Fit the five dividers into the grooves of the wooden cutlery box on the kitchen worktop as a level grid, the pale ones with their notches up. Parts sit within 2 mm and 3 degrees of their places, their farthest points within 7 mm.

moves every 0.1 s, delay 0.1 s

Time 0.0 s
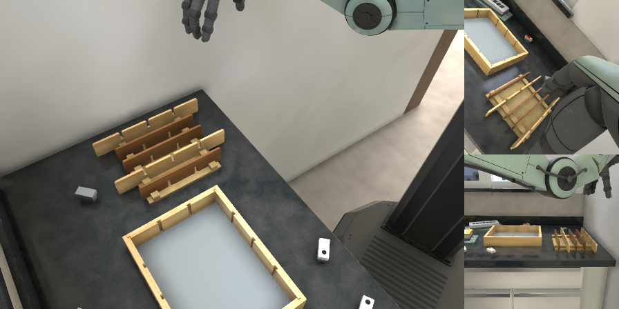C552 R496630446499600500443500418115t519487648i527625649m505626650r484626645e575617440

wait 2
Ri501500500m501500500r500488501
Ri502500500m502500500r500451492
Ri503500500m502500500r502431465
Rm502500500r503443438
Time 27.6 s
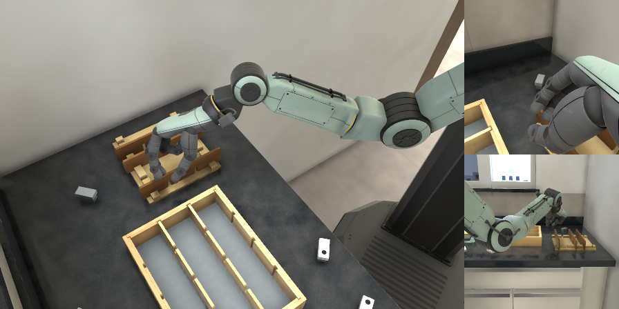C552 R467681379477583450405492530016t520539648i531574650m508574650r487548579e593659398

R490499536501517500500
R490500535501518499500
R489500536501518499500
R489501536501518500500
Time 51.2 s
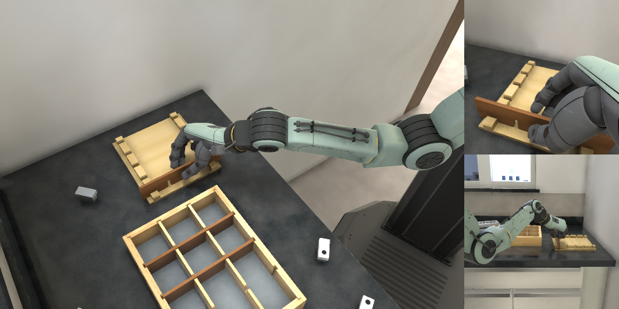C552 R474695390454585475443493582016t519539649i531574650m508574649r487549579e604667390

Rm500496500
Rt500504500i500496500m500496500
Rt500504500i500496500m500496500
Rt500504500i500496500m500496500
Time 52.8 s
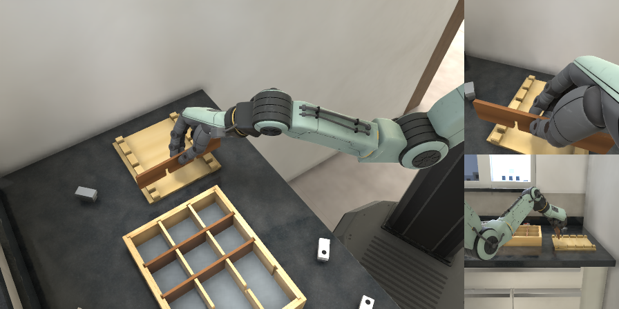C552 R474679389454585475443493582001t519546648i530566650m508566650r487550571e601665389

R515489460r500501497
R517497453
R518500452
R518501452500500499500
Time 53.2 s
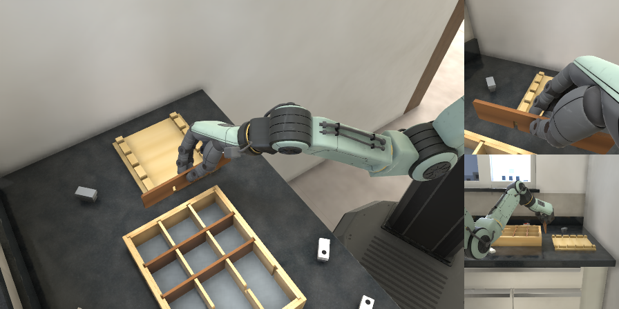C552 R482675371454585475443493582001t519546648i530566650m508566650r487551568e604666383

R518500452
R518499452
R519500452499500500500
R518500452
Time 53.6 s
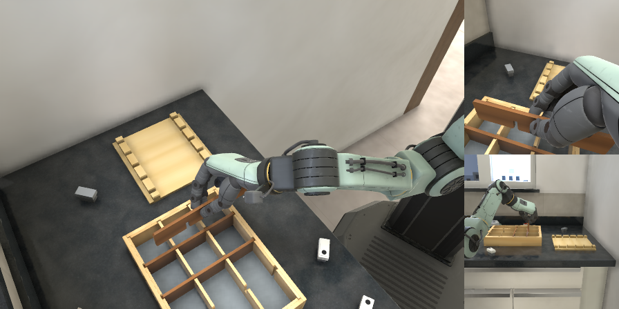C552 R490675350454585476443493582001t519546648i530566650m508566650r487551568e608667374

R518500453
R518501453500500499500
R517503455
R515506460
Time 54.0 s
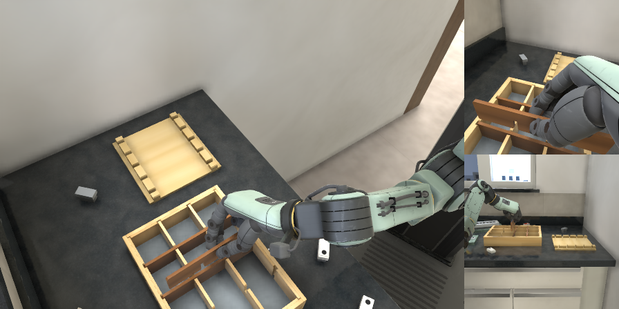C552 R499675329454585476444493582001t519546648i530566650m508566650r487551568e611666364

R513510466499500500500
R509511475
R506508485
R503504493
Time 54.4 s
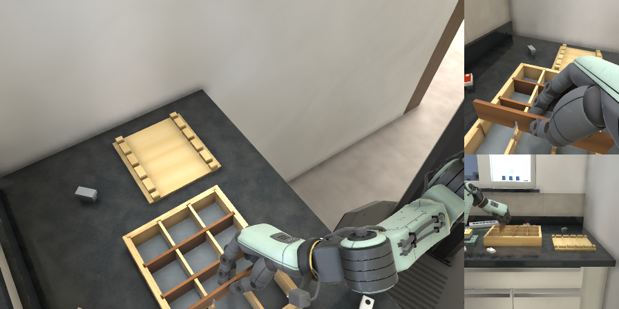C552 R505679315454585475444494583001t519546648i530566650m508566650r487551568e613664358

hold
R500500500
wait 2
R500502500499500500500
R499505501
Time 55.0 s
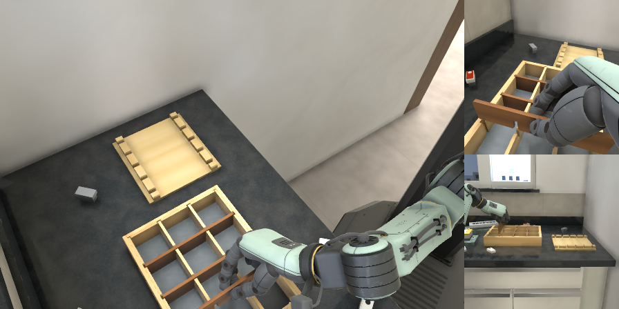C552 R505680314454585475444494583001t519546648i530566650m508566650r487551568e614664357

R499505501499501500500
R500504501
R500503500
R500504500
